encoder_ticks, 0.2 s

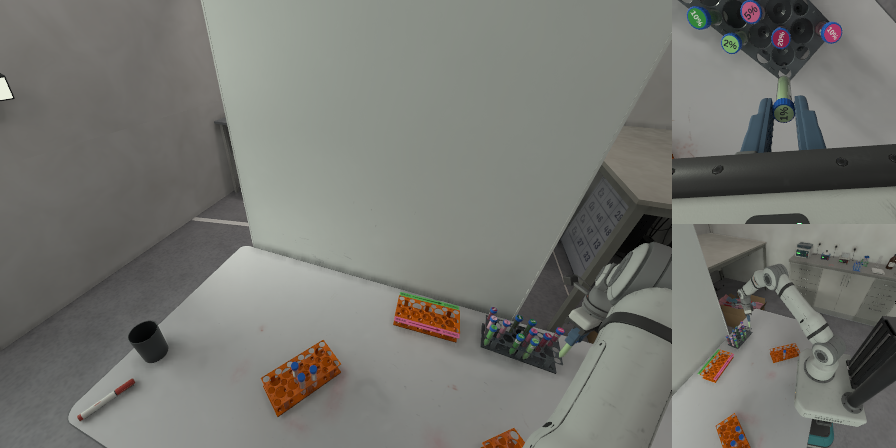R joints 37 55 75 0 49 -67, 587 -398 160, 1 -1 -100, 50 -87 1, 19. Torso joints 574. Base. Camera 10 165 872, 81 14 -57, 18 -98 0
2470,2675,2899,2046,2610,1287,19,574,0,0,2048

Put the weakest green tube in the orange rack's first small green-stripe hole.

2447,2620,2913,2046,2653,1310,14,574,0,0,2048
